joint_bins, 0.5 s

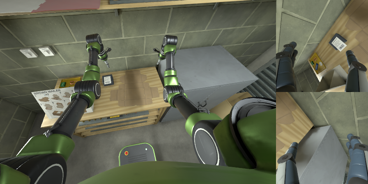R joints 10 45 76 8 -109 23, 805 -344 407, 72 -24 -65, 51 -45 73, 126, tips 0 -75 146, 12 74 147, -12 74 147. L joints -5 59 50 9 -103 36, 855 170 398, 62 19 -76, -62 -47 -63, 126, tips 0 75 145, 12 -74 147, -12 -74 147. Torso joints 780. Base. Head -10 57. Camera 107 -13 953, 54 -9 -84, -17 -99 0

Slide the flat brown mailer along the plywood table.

128 128 128 128 128 128 255 128 128 128 128 128 128 128 128 128 128 128 129 128 128 128 255 128 128 128 128 128 128 128 128 128 92 128 128 128 128 128
